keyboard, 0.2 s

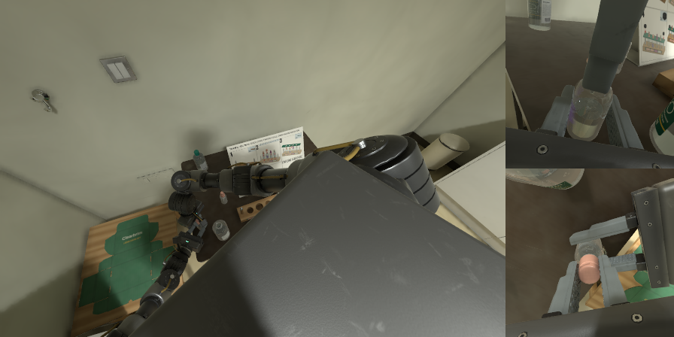R -256 778 257, 0 100 0, -40 0 -92, 22. L -254 826 261, 30 22 93, 95 0 -31, 37. Base. Head -44 54. Camera 864, 0 81 58, 100 0 0

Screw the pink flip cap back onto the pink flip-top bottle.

R> a1 x9 L> x9
